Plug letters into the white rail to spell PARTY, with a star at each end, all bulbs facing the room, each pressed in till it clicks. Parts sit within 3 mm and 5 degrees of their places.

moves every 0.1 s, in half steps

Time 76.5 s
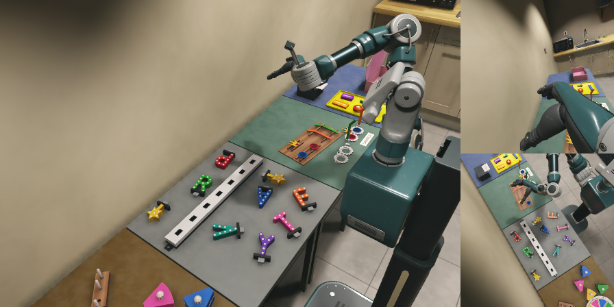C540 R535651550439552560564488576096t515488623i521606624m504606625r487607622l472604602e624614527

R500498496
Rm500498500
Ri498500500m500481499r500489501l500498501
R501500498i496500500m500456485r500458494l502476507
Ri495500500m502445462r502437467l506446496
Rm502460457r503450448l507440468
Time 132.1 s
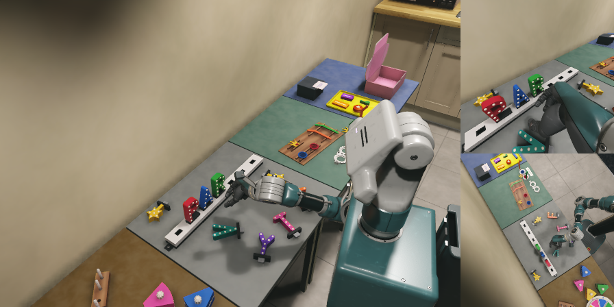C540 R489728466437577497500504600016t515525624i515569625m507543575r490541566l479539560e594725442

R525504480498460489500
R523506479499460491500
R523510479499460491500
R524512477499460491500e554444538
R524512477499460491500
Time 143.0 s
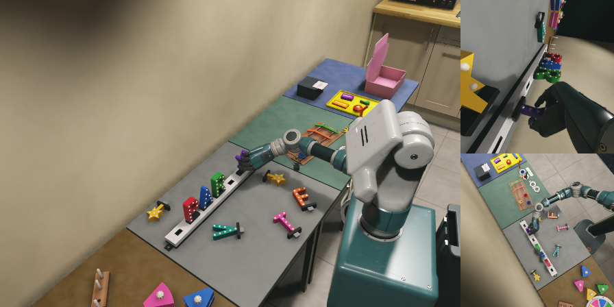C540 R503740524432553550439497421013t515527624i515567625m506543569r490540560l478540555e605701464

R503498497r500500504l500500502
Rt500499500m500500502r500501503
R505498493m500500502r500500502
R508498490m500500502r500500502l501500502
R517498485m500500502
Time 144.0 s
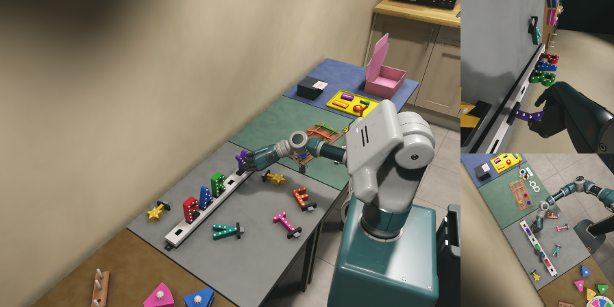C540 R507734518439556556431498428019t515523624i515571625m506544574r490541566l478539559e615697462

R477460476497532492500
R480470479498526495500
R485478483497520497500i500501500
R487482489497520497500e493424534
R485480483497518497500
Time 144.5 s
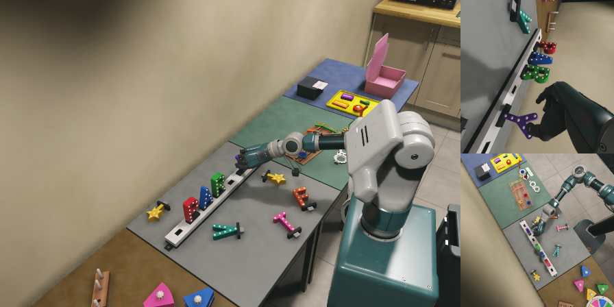C540 R503728516455559567417501444029t515516624i515578625m506544574r490541566l478539559e617675471

R482478480496518499500
R482478480494520498500e494532493
R482478485495522496500e490554487
R480474484496524494500
R476470480496530494500
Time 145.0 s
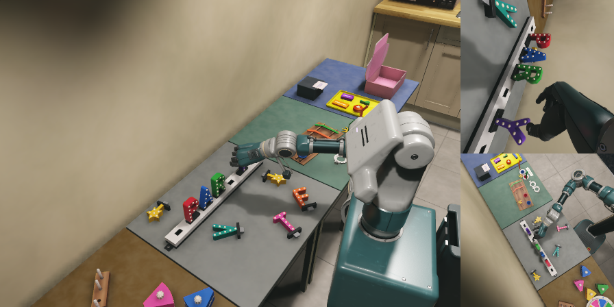C540 R499723512470563571408502460029t515516624i515578625m506544574r490541566l478539559e614682470

R463464475491536495500
R449460472487536495500
R431460469481532499500
R412466466475522503500
R400474464471514508500
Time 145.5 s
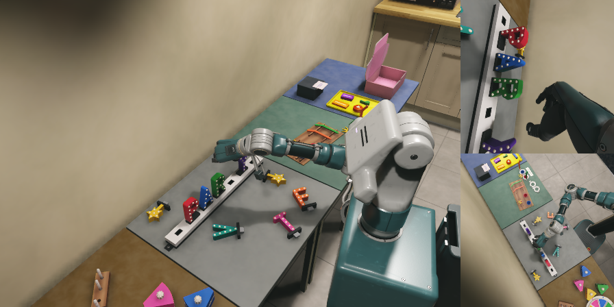C540 R483715504489575565401499485029t515516624i515578625m506544574r490541566l478539559e593695472

R394482463472506513500
R394494463473504515500
R397504462477508515500
R399518461483516511500
R401530457490524505500
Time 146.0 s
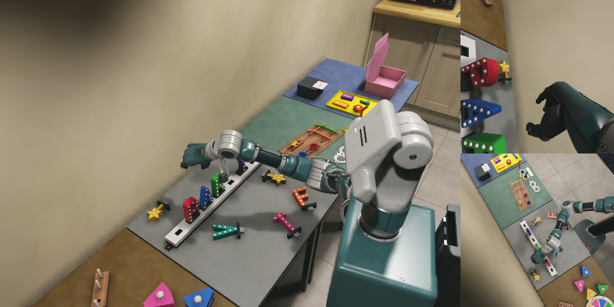C540 R456717494487586550401487496029t515516624i515578625m506544574r490541566l478539559e565705467

R405542457494530500500
R413550458500536496500
R423554462501538492500
R426554463504538491500
R428554464502538490500
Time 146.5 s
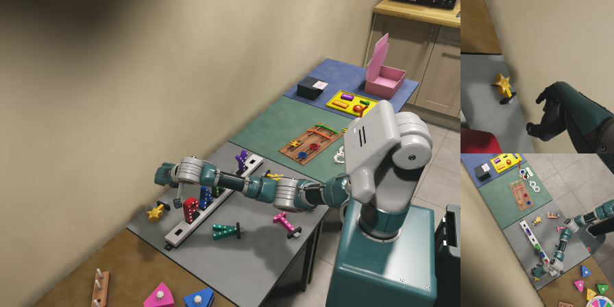C540 R435731484508587549404494527029t515516624i515578625m506544574r490541566l478539559e537709451

R432554465502536490500
R439548468501532492500
R448544474500528494500e417454449
R459540480500524496500e429450457
R469534486501518496500
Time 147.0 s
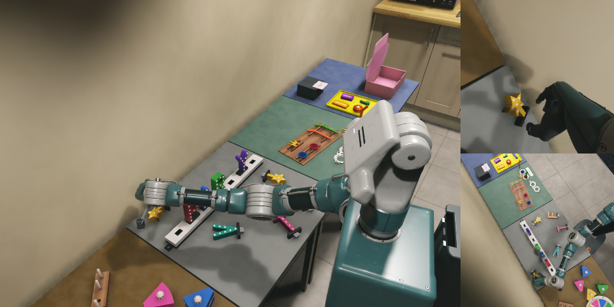C540 R422742476526585545413501550029t515516624i515578625m506544574r490541566l478539559e515700436

R483526489501510498500
hold
hold
R503498499
hold
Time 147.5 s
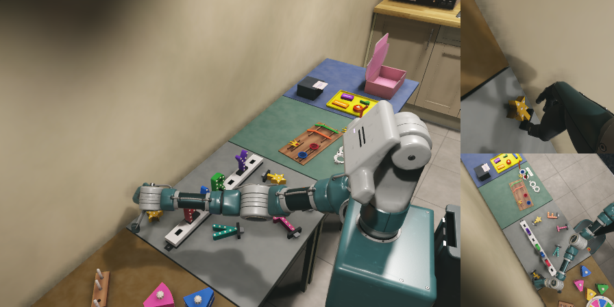C540 R420745476528585544415501552029t515516624i515578625m506544574r490541566l478539559e511697433

hold
hold
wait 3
R505498498
hold
hold
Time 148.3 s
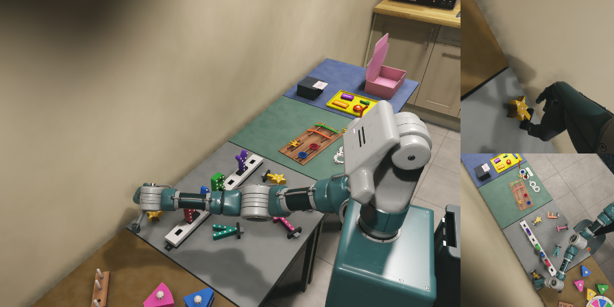C540 R421745476528585544415501552029t515516624i515578625m506544574r490541566l478539559e511698433

hold
R501510498
R501522498501502498500
R501530498
R500528496
R503526497
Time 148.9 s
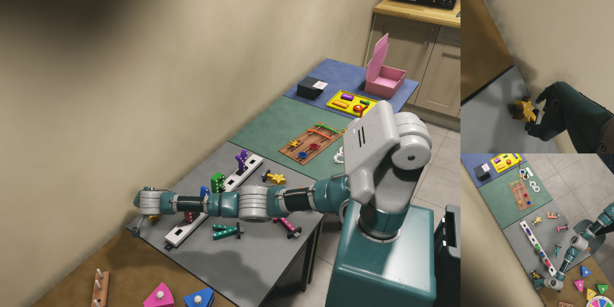C540 R420750476529585544415502553029t515516624i515578625m506544574r490541566l478539559e509696431

R503522499t500503500i500497500
R503518499t500505500i500495500
R501512496i500495500
R501506496t500504500i500495500
Rt500503500i500495500
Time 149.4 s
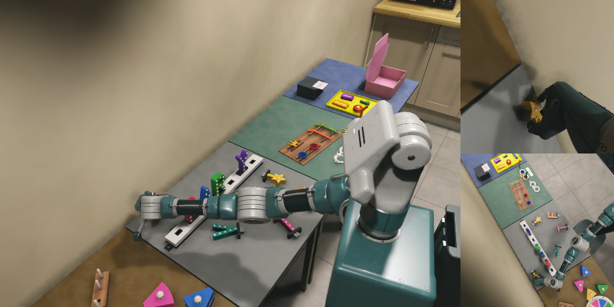C540 R420755475529585544415502553022t515521624i515572626m506544574r490541566l478539559e508696429

Rt500503500i500495500
Rt500503500i500494500
Rt500503500i500494500
Rt500501500i500499499
Rt500503499i500495498m500500499
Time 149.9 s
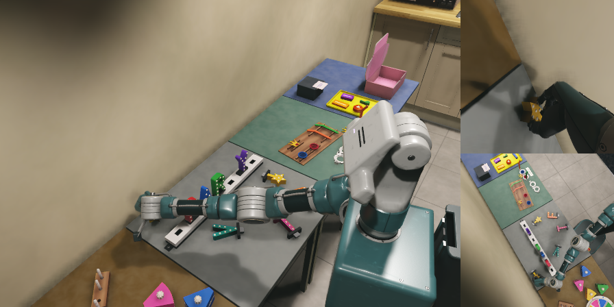C540 R420755476529585544415502553017t515523624i515567626m506544574r490541566l478539559e508696429

Rt501508498i501491497m500500497r500500498l501501498
Rt501512497i502488497r500500497
Rm500500497l501501497
Ri501490498m500500497r500500497
R508484497499502504500m500500497r500500497l500500498
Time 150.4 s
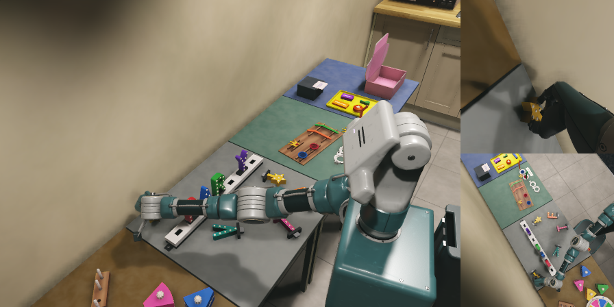C540 R420755476529585544415502553015t515525624i516566625m506544570r490541562l479540556e508696429

R514462497495504507500m500500497l500500498
R526440495489508511500t500510498m500500497r500500497l500500498
R538428495483514517500
R548426493478518524500m500500497r500501497l500501498
R552426494477522526500
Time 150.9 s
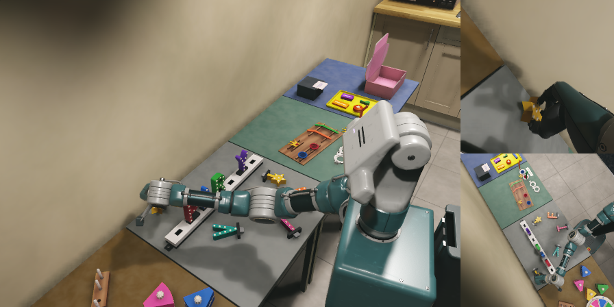C540 R427742475522592532421498561015t515525624i515566625m506544566r490541559l479540553e519705437

R552428494479522526500m500500497r500501498l500501498
R552430492481522527500
R552432492483522528500
R552432492483522528500m500501499r499501499
R552434494484522530500
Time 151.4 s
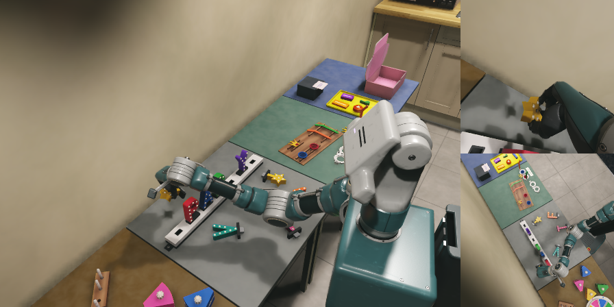C540 R439724473502599514435491575015t515525624i515566625m506544563r490542556l478541551e530712440

R550436493484522530500
R549440500487524529500
R548446510487524529500
R546456524485524527500e524512505
R544466541484524526500e524508509
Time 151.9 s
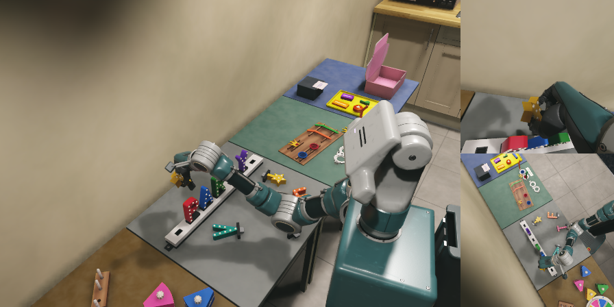C540 R450711475478598503455487588016t515525624i515566625m506545562r490542556l478541551e537718439

R543478561484524526500
R541490578481524527500
R541496589483524528500
R541500593483524528500
R541500595485524528500
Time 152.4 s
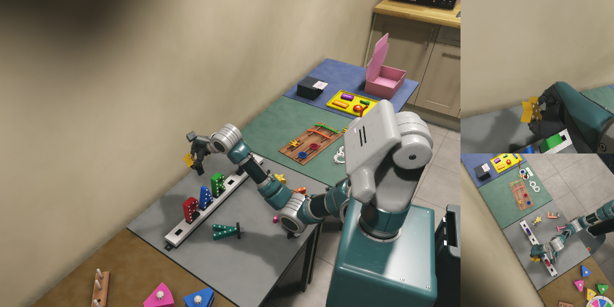C540 R460708495456589495477494597016t515525624i515566625m506545562r490542556l478541551e543719442

R540500597487522529500
R542502598488522530500
R542502598490522531500
R542502596492522533500
R542502596493522534500
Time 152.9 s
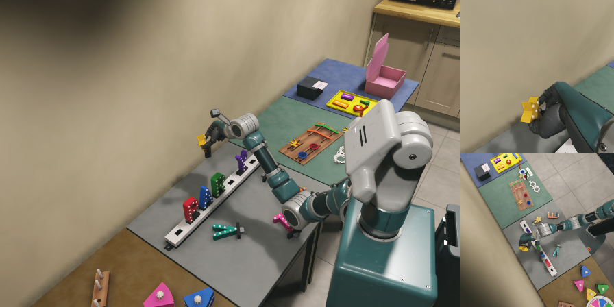C540 R469708521433574496497502600016t515525624i515566625m506545562r490542556l478541551e546719444

R546506593496524533500
R553510585499526530500
R565522566501530526500
R579534541503534520500
R589548515502538511500
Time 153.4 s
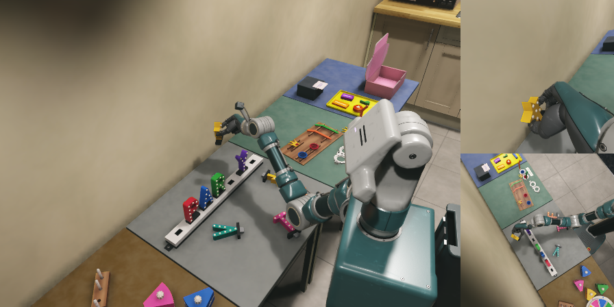C540 R483713541418556513520506598016t515525624i515566625m506545562r490542556l478541551e550722443

R593554497503540503500e522542438
R591558486502540501500e535542438
R589558481503538499500e556538449
R580554482503534499500e566530461
R567548483503528499500e564520473
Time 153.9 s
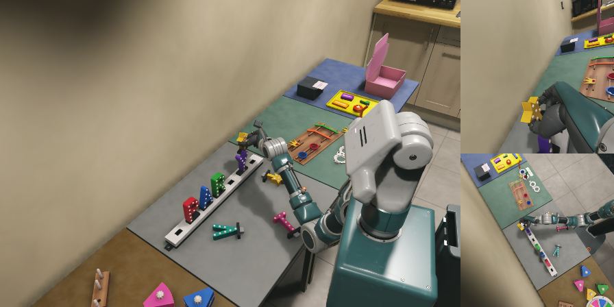C540 R506727540427554541551504586016t514525624i515566625m506545562r490542556l478541551e561732429

R548542486500520500500e553512484
R531534491500512500500e538508491
R517524494500508500500e517504494
R508516495
hold
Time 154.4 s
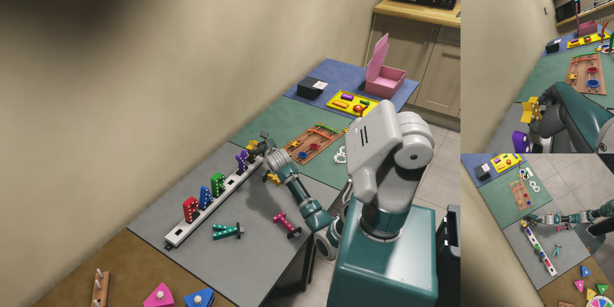C540 R514735539432554549560503580016t514525624i515566625m506545562r490542556l478541551e569734425

hold
hold
R501498498
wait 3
Rt502510498r500501500
hold
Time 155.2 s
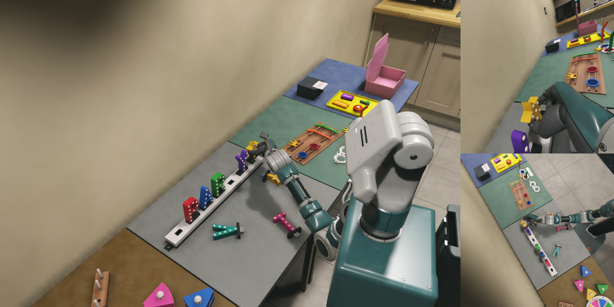C540 R514736539432554549560503580016t515525624i515566625m506545562r490543556l478541551e569734425

hold
R503498499502504501500
R503500499504508501500e499500497
R501506496504506501500
R501510496e517500506
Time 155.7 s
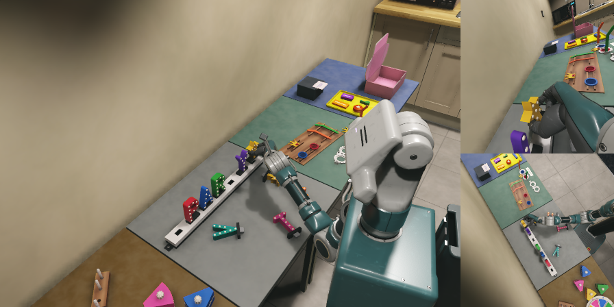C540 R514737539433553553563502578016t515525624i515566625m506545562r490543556l478541551e569734424

R501514498e515500506
R503514499
R501512498
R500510496
R499504497
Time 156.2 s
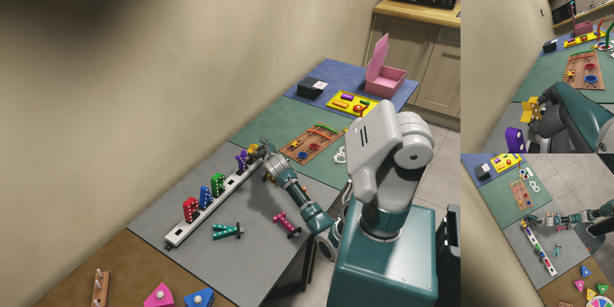C540 R514740539433553553563502578016t515525624i515566625m506545562r490543556l478541551e571734424

hold
hold
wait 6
Rt501505499i501495499
Rt499500500i500499500
Rt500499500i500501500
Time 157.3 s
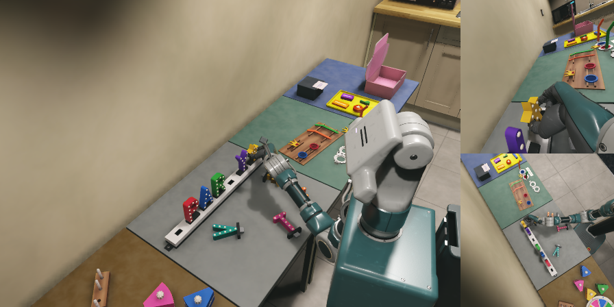C540 R514740539433553553563502578017t514523624i515567626m506545562r490543556l478541551e571734424

Rt500498500i500502500
Rt501498500i500502500
Rt501497500i500503500
Rt500495500i500507500m500499504r500499502l500499501
Rt500497501m500498507r501497504l501498505
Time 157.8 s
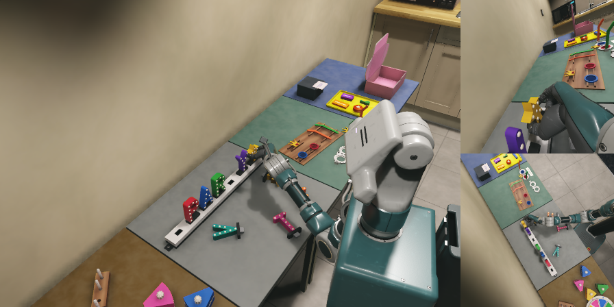C540 R514740539433553553563502578024t515519624i515573626m506544565r490542557l478541552e571734424

Rm500499508r500498506
Rt500499500m500500506r500499503l500499503
Rm500500505r500500502l500500502
Rr500500502l500500502
R501498496
Rr500500502l501500502
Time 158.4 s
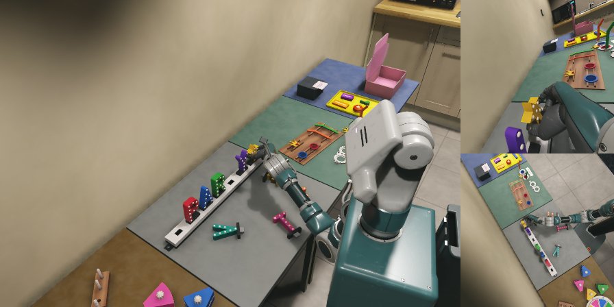C540 R514740539433553553563502578027t515518624i515576626m506543574r490540563l478539558e571734424

R505498493r500500502
R510498491r500500502
R517498485l500500501e524502494
R526496478r500500501e545502496
R532492474499498497500t500499500i500502500e558500499
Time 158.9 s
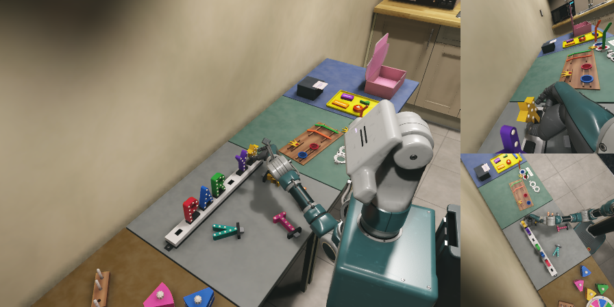C540 R518740537434553553563502577027t515518624i515576626m506543574r490540566l479539559e575735423

R533486470494496493500e555498502
R532488467490494487500e552494505
R533498464486490482500e553492508
R534510462483486476500
R534512462482486474500
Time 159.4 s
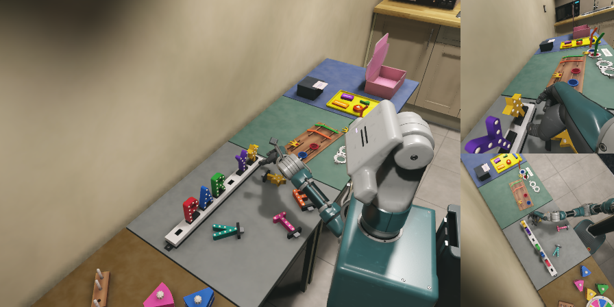C540 R526739528438565543558502581028t515517624i515577626m506543574r490540566l479539560e589734424

R532512461485486473500
R531508463486486475500
R527508468487488478500
R523504473488490480500
R518508477491492484500
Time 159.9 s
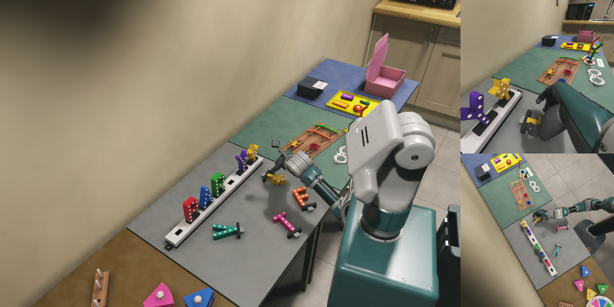C540 R534742520449581528549501587028t515517624i515577626m506543574r490540566l479539560e599731426

R514514482494494487500
R509514488497496492500
hold
hold
R501498498
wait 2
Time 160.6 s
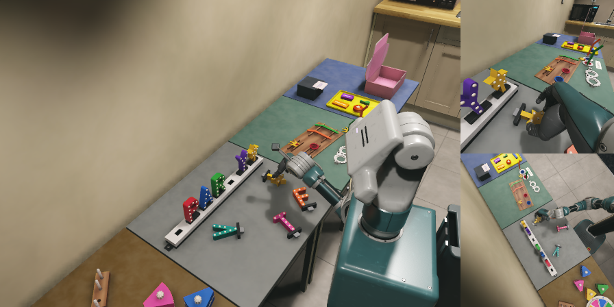C540 R536745517453585524547501588028t515517624i515577626m506543574r490540566l479539560e601730425

R501510498e506498502
R501524498501500498500
R500530500
R501530498
R501526498
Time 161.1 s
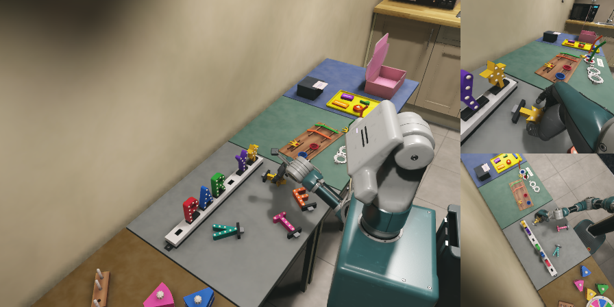C540 R537751517454585524547500588028t515517624i515577626m506543574r490540566l479539560e602730424

R501524498t500503500i500497500
R501518498t500505500i500494500
R499514497i500494500
R499508497t500504500i500494500
Rt500504500i500494500
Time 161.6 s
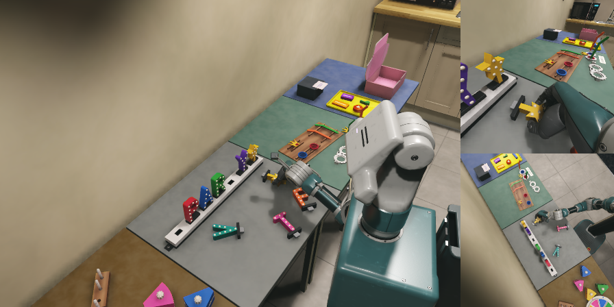C540 R536755517454586524547500588019t515522624i515570626m506543574r490540566l479539560e601731422

Ri500494500
Rt500504500i500493499
R501498498t501500500i500497499
Rt501505499i501494498r500500499l500500499
Rt501510498i502491498m500500497r500500497l500500497
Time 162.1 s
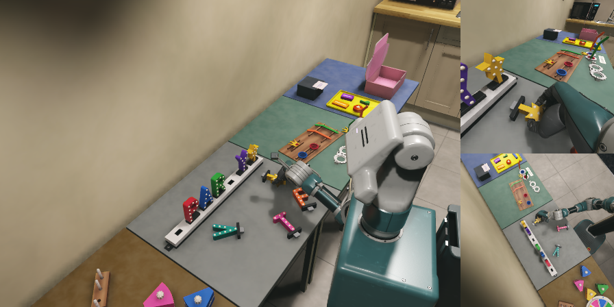C540 R537755517454585524547500588016t515523624i515566625m507543574r490540565l478539559e601731422

Rt500512497i501489497l501500497
Ri501489497m500500497r500500497
Rm500500497r500500497l501501498
Rt501511498m500500497l501501498
R497490497498498499500m500500497r500500497l500500498
R489474489497490497500m500500497l500500498
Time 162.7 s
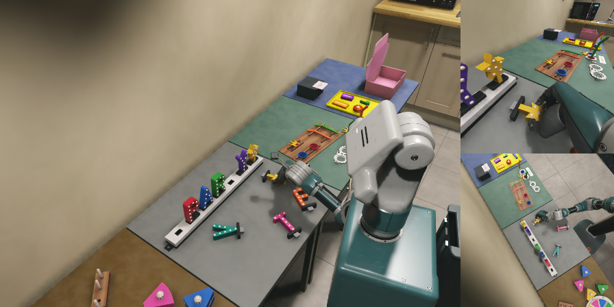C540 R537755517454586524547500588015t515524624i515566625m507543569r490540561l479540555e601731423

R479462483497480492500m500500497r500501497l500500498
R471466476495472490500e522478538
R465472474494466487500m500500497r500501498l500501498
R462476470495462485500
R460478470497462486500
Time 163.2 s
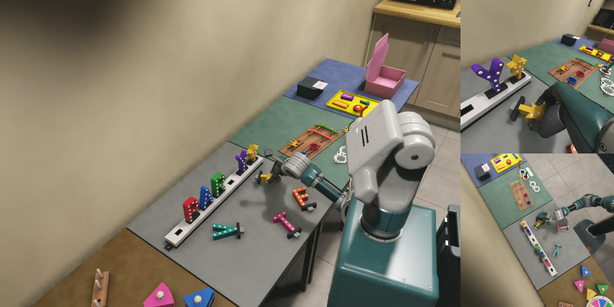C540 R529747512458590509524501597015t515524624i515566625m507543564r491541557l479541552e605726432

R460478470498462484500m500502499r499501499l500501499
R458478469498462484500
R458478469498462484500
R458478469499462485500
R461478468499462485500
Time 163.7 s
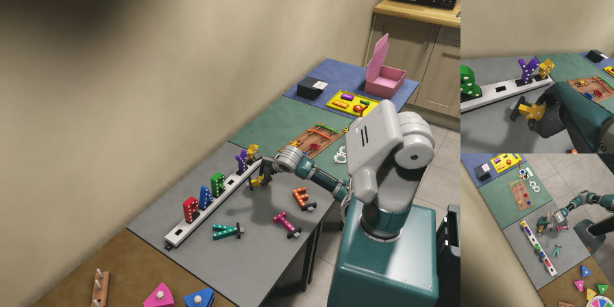C540 R519742504471595495491502600016t515524624i515566625m507545563r490542556l478542551e605720443

R459478467501462485500e494470549
R459478467504462484500
R459478467504462484500
R459478467504462484500
R460478465506464485500
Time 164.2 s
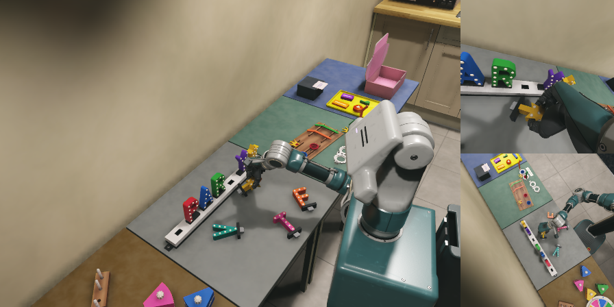C540 R509737496487599490459503591016t515524624i515566625m507545563r490542556l478542551e602713455

R459478463508464486500
R456478457511464489500
R456478453513464490500
R456480447514464491500
R457478445516464491500
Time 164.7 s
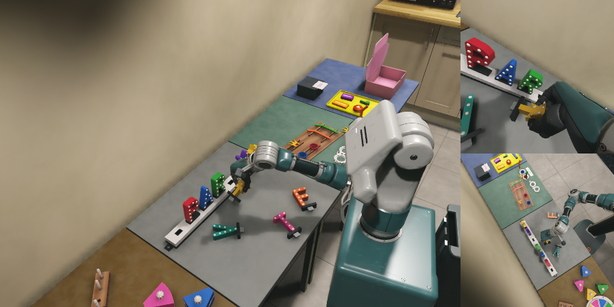C540 R498732485500600498432501574016t515524624i515566625m507545563r490542556l478542551e594708462

R457478440518464492500
R457478440519466495500
R455480438521466495500
R457480439520466497500
R457480439520464499500
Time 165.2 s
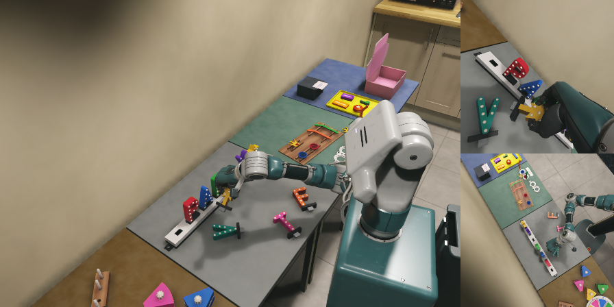C540 R487727471503599516413495549016t515524624i515566625m507545563r490542556l478542551e584708465

R458480441520464499500
R460482442521464502500
R461484446521466502500
R463488451519466501500
R464492460520464499500
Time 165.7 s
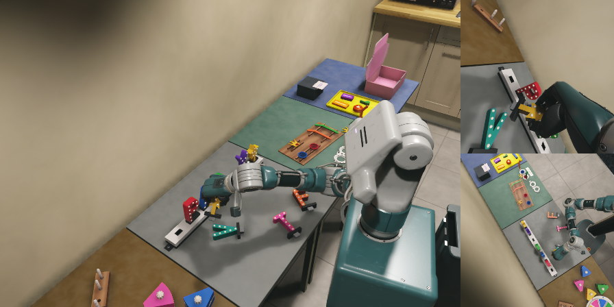C540 R476723458495594533402489519016t515524624i515566625m507545563r490542556l478542551e575709465

R467498470520464497500
R468502477520466497500
R468506483520466497500
R470508488522466498500
R471508491522466498500
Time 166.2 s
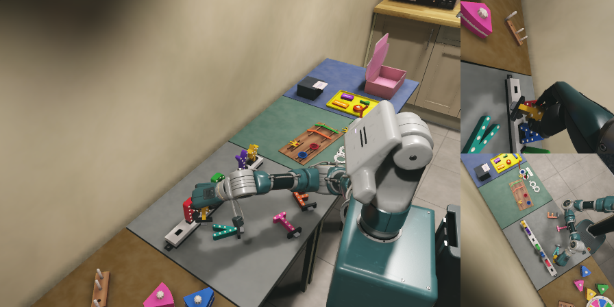C540 R468724454487588546401490490016t515524624i515566625m507545563r490542556l478542551e570707466

R472510489522466500500
R471510491522466500500
R471510491523466502500
R471510491522466504500
R472510489521466506500
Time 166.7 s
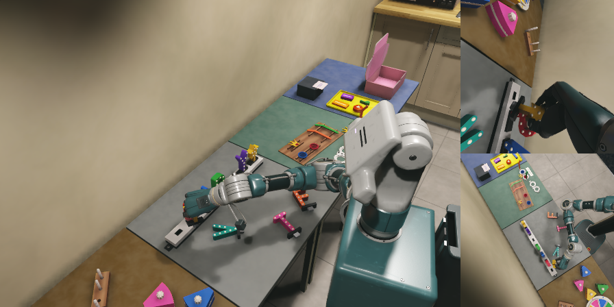C540 R459726452469576557410496456016t515524624i515566625m507545563r490542556l478542551e569704468

R471510491521466508500
R471512491522466510500
R472512494522466510500
R474510494519468512500
R476510495515470512500
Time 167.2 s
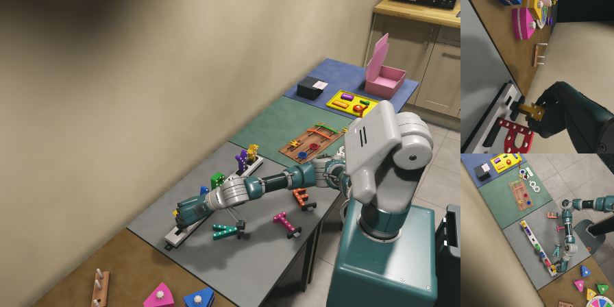C540 R450729451446562557427500432016t515524624i515566625m507545563r490542556l478542551e569701470

R479512494513474511500
R482516495512480509500
R490520494509486505500
R495518496503492503500
R497512497501496503500t500512497r500501499
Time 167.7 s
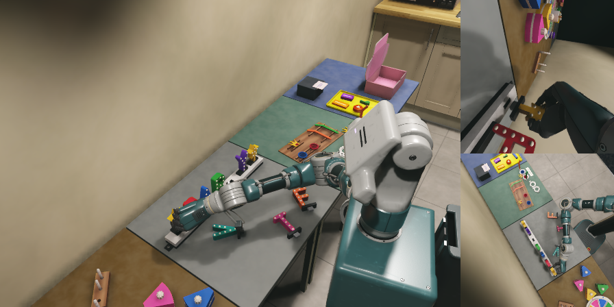C540 R446733450434554552439501421016t515524624i515566625m507545563r490542556l478542551e569700471

R499504497
hold
hold
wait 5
R501502498
R501506498499500502500
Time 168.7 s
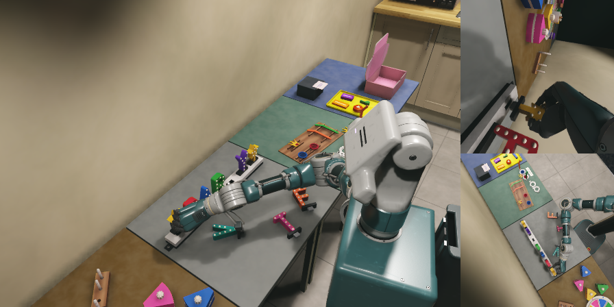C540 R445734450433553552439501421016t515525624i515566625m507545563r490543555l478542551e569700470

R501510498
R501510498
R501512498
R501516496
R501514496
